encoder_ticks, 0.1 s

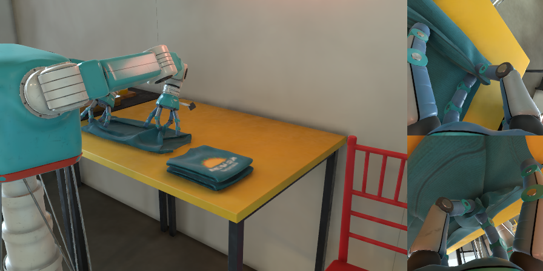R joints 97 14 -102 43 -52 94 32, 491 -66 43, -43 -7 -90, -89 -15 43, 2, tips 0 -8 120, 75 0 122, 0 7 119, -75 0 122. L joints 69 47 -72 83 -61 104 -120, 375 212 34, -70 -12 -70, -69 -12 71, 0, tips 0 9 122, 75 0 122, 0 -5 120, -75 0 122. Torso joints 374. Base. Camera -354 -1146 534, 65 67 -36, 71 -70 -1
3151,2211,886,2542,1459,3115,2417,2,0,-8,120,75,0,122,0,7,119,-75,0,122,2836,2585,1232,2988,1353,3232,684,0,0,9,122,75,0,122,0,-5,120,-75,0,122,374,0,0,2048

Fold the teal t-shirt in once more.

3149,2205,887,2524,1457,3117,2406,0,0,-5,118,76,0,122,0,2,117,-75,0,122,2837,2583,1232,2982,1352,3234,680,0,0,2,118,75,0,122,0,1,116,-75,0,122,374,0,0,2048
